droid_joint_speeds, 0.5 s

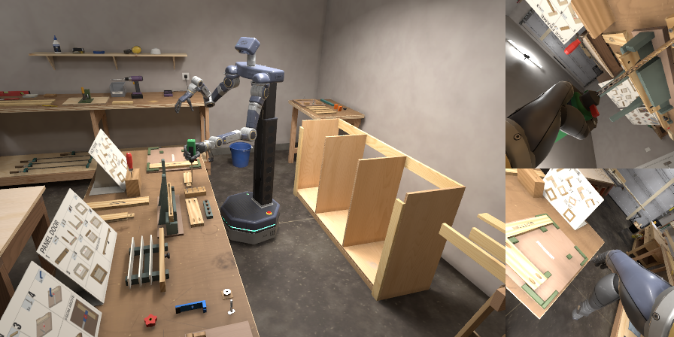R joints 60 54 -62 119 41 -98 32, 462 -242 305, 0 0 -100, 100 0 0, 96, tips 15 -12 123, 21 106 124, 4 106 125, -13 107 122, -28 104 102. L joints 29 33 -11 58 -1 -4 -84, 699 498 241, 54 84 -3, -84 54 3, 0, tips 15 -32 121, 18 -52 123, 5 -43 119, -11 -45 119, -28 -64 108. Torso joints 666. Base. Camera 1210 2022 924, -47 -78 -42, -86 50 3

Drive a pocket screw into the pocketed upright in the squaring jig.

[0.00, 0.00, 0.00, 0.00, 0.00, 0.00, 0.00, 0.00, 0.000, 0.000, 0.000, 0.000, 0.000, 0.000, 0.000, 0.000, 0.000, 0.000, 0.000, 0.000, 0.000, 0.000, 0.000, -0.01, 0.00, 0.01, -0.02, -0.01, 0.02, 0.00, 1.00, 0.000, 0.000, 0.000, 0.001, -0.003, 0.001, 0.000, 0.000, 0.000, 0.000, 0.001, -0.002, 0.000, 0.000, 0.000, 0.000, 0.000, 0.000, 0.000]
